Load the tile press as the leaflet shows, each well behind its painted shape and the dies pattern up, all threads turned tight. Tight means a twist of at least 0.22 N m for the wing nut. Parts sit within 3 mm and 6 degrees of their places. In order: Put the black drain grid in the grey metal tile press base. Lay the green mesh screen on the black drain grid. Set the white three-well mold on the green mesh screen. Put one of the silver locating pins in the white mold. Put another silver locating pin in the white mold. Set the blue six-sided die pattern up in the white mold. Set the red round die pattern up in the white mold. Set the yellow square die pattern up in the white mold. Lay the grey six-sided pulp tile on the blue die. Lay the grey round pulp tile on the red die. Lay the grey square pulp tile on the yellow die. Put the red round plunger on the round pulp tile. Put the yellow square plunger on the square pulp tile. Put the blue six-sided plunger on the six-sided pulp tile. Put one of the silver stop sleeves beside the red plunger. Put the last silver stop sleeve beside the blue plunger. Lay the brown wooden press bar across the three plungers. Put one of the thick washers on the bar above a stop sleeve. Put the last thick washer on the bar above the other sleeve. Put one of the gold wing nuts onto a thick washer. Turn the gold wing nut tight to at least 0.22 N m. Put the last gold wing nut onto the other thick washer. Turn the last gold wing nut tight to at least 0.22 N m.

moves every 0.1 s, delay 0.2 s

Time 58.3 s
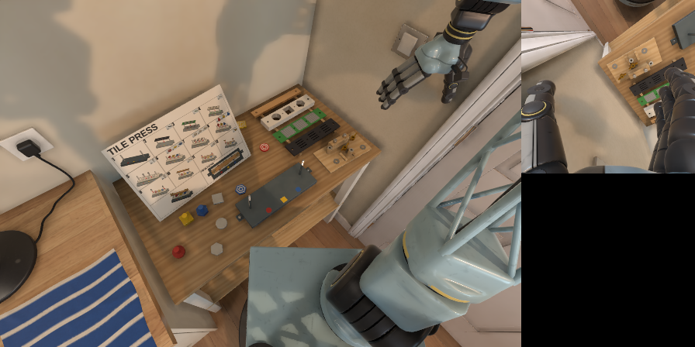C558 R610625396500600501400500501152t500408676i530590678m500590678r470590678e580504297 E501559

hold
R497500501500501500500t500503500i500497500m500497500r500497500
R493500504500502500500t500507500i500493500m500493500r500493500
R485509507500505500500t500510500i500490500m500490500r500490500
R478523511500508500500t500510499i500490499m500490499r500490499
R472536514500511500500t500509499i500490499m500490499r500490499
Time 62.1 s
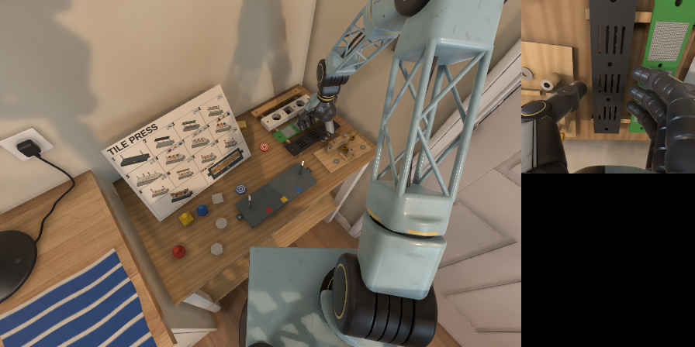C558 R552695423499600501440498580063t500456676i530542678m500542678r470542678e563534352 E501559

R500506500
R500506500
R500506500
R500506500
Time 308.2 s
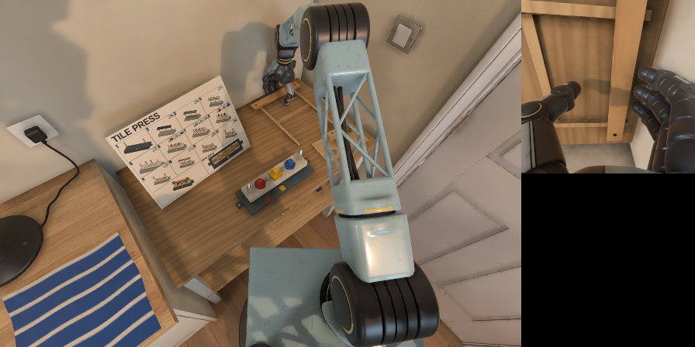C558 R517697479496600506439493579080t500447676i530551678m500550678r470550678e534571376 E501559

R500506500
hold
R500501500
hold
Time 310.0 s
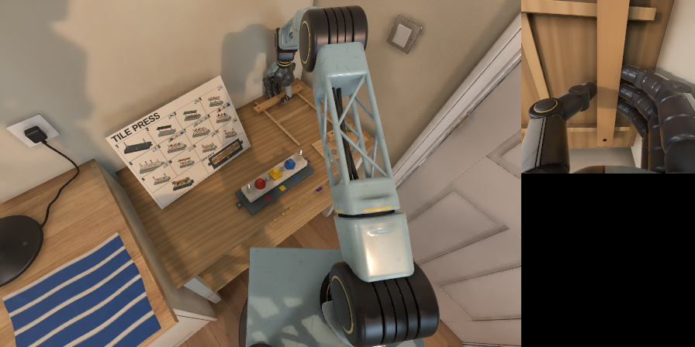C558 R517700479496600506439493579029t500472677i530524679m500524679r470524679e534573377 E501559

Rt500520493i500490497m500490497r500490497
R500495496
R499487490i500490497m500490497r500490497
R498481478
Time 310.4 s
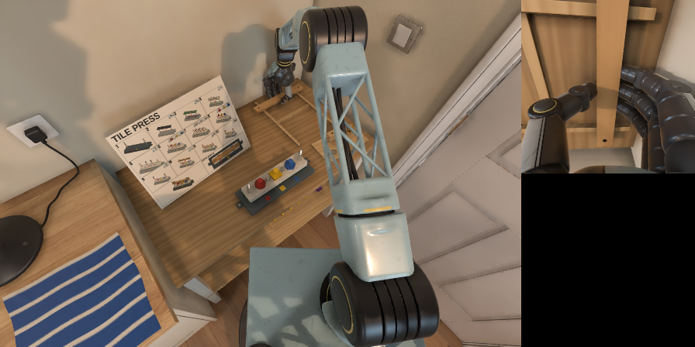C558 R517700479496600506439493579027t500473675i530523678m500523678r470523678e534573377 E501559

R497480463
R497483453
R497484449
R497485448
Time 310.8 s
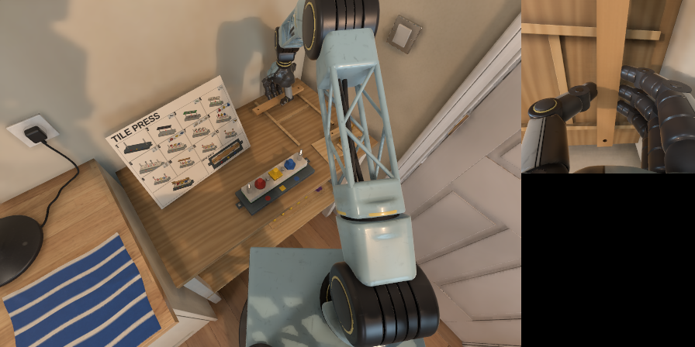C558 R516694469496600506439493579026t500474675i530523678m500523678r470523678e534562371 E501559

R497486448
R496485448
R496486449
R496486449e495468469
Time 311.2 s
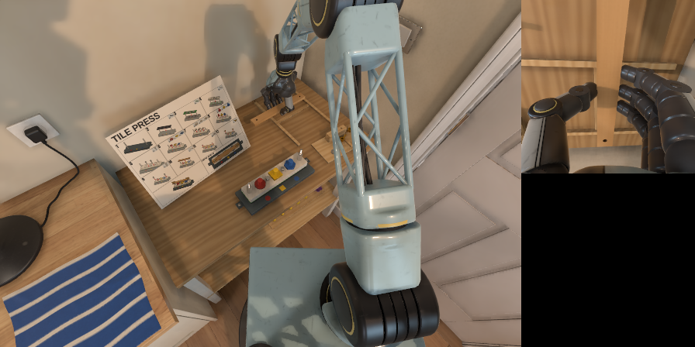C558 R515688448496600507439492579026t500474675i530523678m500523678r470523678e534544360 E501559

R497486448
R496486448
R496486448
R497486449
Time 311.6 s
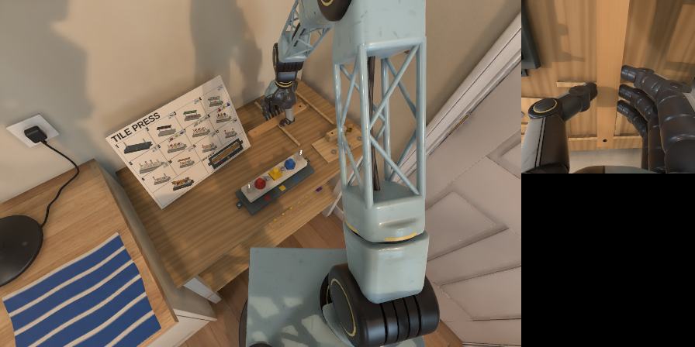C558 R514682427496600507439492579026t500474675i530523678m500523678r470523678e533530347 E501559

R496486449
R496486449
R496486449
R496486449
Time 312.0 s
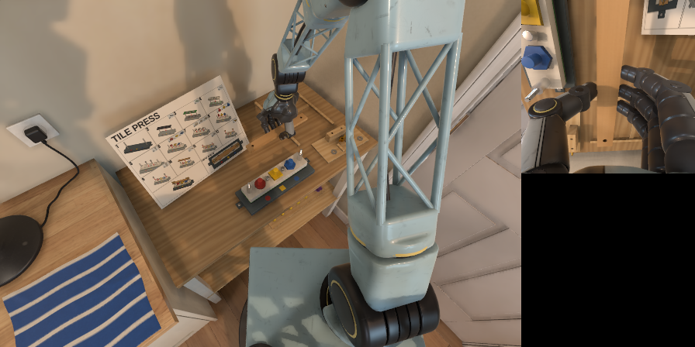C558 R513676403496600506439492579026t500474675i530523678m500523678r470523678e533516329 E501559

R496486448
R496487450
R497488451
R497494460
